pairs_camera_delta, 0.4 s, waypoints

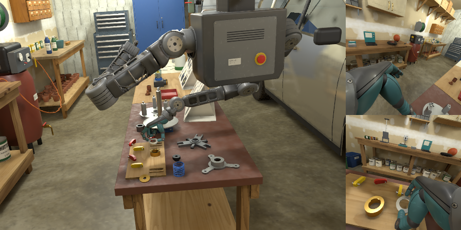R -97 135 1586, -6 100 -3, -99 -6 10, 26, tips 17 18 107, 16 75 108, 6 44 64, -10 42 56. L -252 -226 1712, 24 46 85, 95 5 -30, 96, tips 15 12 123, 21 -106 124, 4 -106 125, -13 -107 122. Base. Camera 704, -6 -94 -34

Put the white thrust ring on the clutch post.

R: position x=-2 y=-81 z=-11 rotation rx=-1.9 ry=+6.7 rz=+2.0 grip=-15 thumb thumb_x=-1 thumb_y=+4 thumb_z=-2 index index_x=+0 index_y=-6 index_z=-1 middle middle_x=+0 middle_y=+1 middle_z=-1 ring ring_x=+0 ring_y=+1 ring_z=-1 | L: position x=+0 y=+0 z=+0 thumb thumb_x=+0 thumb_y=+0 thumb_z=+0 index index_x=+0 index_y=+0 index_z=+0 middle middle_x=+0 middle_y=+0 middle_z=+0 | base forward=+0 left=+0 turn_left=+0.0
